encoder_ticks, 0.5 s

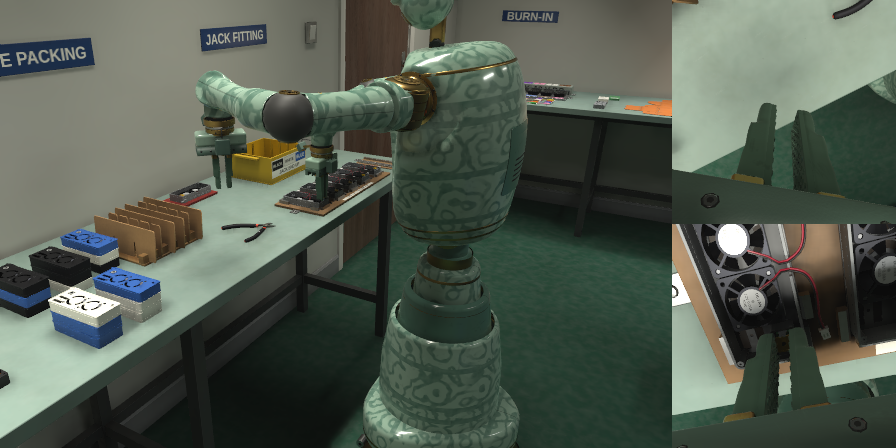R joints 85 12 -99 100 -135 97 63, 402 5 42, 0 -1 -100, -4 -100 1, 10. L joints 110 75 -99 107 -123 110 -50, 442 410 193, 1 0 -100, -72 -70 -1, 13. Torso joints 302. Base. Camera -357 1397 607, 42 -82 -38, -89 -46 0
3017,2184,920,3187,510,3157,2768,10,3296,2906,920,3269,652,3299,1484,13,302,0,0,2048

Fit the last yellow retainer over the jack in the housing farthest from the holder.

3018,2184,921,3188,512,3158,2768,25,3296,2906,920,3269,652,3299,1483,13,302,0,0,2048
